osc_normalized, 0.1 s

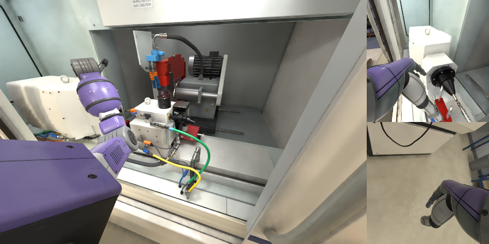R 59 -372 640, -48 4 -88, 68 -62 -39, 13, tips 14 27 125, 15 67 125, 6 43 74, -10 40 66. L 312 745 1235, 49 19 -85, 35 -94 -1, 70, tips 15 11 123, 15 -104 124, 7 -44 74, -10 -40 66. Base. Head 37 31. Camera 77 54 1456, 68 52 -52, 60 -80 0

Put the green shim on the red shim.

[0.000, 0.000, 0.000, 0.000, 0.000, 0.000, 0.73, 0.000, 0.000, 0.000, 0.000, 0.000, 0.000, 0.000, 0.000, 0.000, 0.000, 0.000, 0.000, 0.000, 0.000, 0.000, 0.000, 0.000, 0.000, -0.45, 0.000, 0.000, 0.000, 0.000, 0.000, 0.000, 0.000, 0.000, 0.000, 0.000, 0.000, 0.000, -0.039, 0.000, 0.016, 0.000, 0.000]
